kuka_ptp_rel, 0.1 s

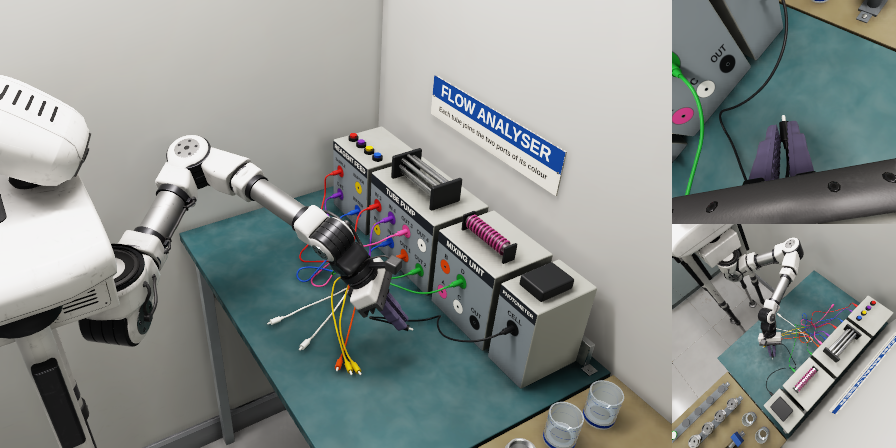R joints -51 108 88 123 96 50 -38, 731 -179 102, 45 -42 -79, -68 -73 0, 10. Torso joints 573. Base. Camera 150 -954 1028, 40 71 -58, 87 -49 0

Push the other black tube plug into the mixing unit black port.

PTP_REL {A1 3.72, A2 0.36, A3 1.11, A4 -0.39, A5 5.77, A6 4.33, A7 -11.07}
GRIP(0.0)
